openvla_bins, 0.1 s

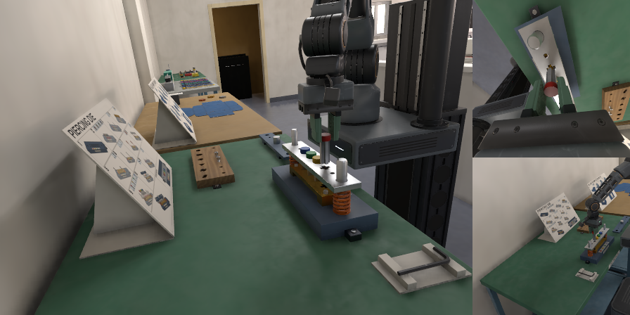R 183 -49 626, 10 93 35, -99 11 1, 23. Base. Camera 371, -11 -93 -34

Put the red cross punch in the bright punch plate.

128 128 128 128 128 128 0 128 128 128
